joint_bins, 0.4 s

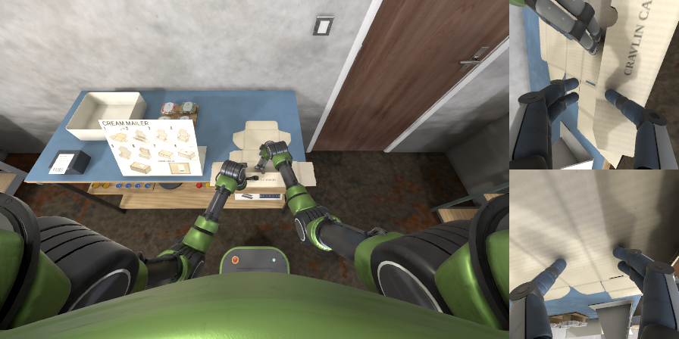R joints -15 16 68 -1 -42 -145, 612 -26 822, 3 38 -93, -98 19 5, 72, tips 0 -50 146, 12 35 146, -12 42 147. L joints -22 -2 97 5 -90 21, 520 54 862, 69 -11 -72, -73 -5 -68, 37, tips 0 24 143, 12 -30 147, -12 -30 146. Torso joints 709. Base. Head 0 62. Camera 89 0 1697, 47 0 -88, 0 -100 0

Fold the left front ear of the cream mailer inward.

128 128 128 128 128 128 105 128 131 128 128 133 129 128 128 128 127 129 125 123 130 124 93 128 133 130 128 128 128 128 128 128 128 128 128 128 128 128
